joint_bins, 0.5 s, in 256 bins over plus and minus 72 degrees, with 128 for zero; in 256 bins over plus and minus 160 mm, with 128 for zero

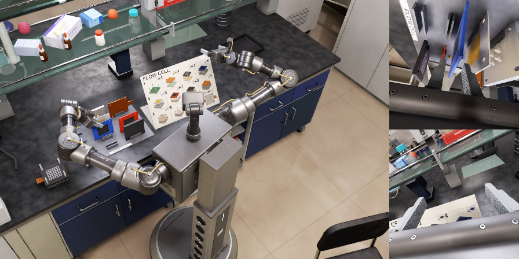R joints 61 113 -19 139 -61 -16 -28, 404 -541 367, 93 -22 -29, -28 -94 -18, 110. L joints 102 27 -98 71 -66 41 43, 609 128 127, -13 -60 -79, 98 -21 0, 31. Torso joints 648. Base. Camera -672 852 1710, 42 -50 -76, -74 -67 3

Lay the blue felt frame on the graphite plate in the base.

128 128 128 128 128 128 128 255 127 128 128 128 128 127 128 0 128 128 128 128
